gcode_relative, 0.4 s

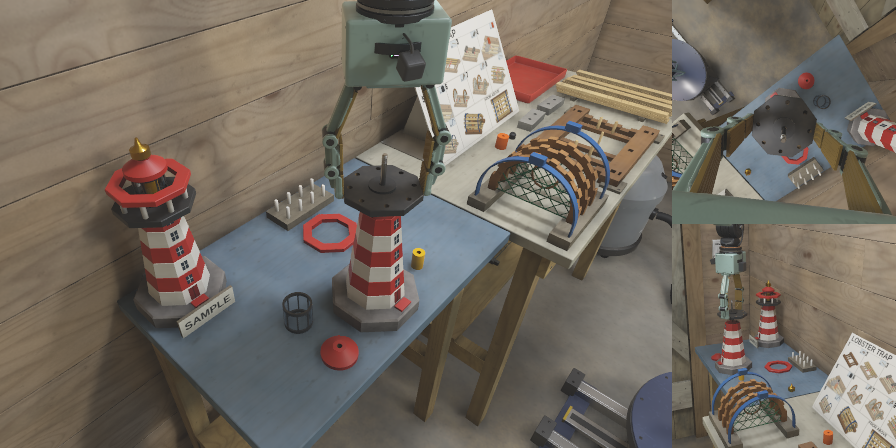R 717 584 260, -1 0 -100, 70 71 0, 115. Camera 375 1061 664, 52 -57 -64, -74 -67 0

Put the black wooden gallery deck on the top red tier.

G91 G1 X-0.5 Y0.3 Z-21.8 A0.0 B0.0 C0.0 S91.1
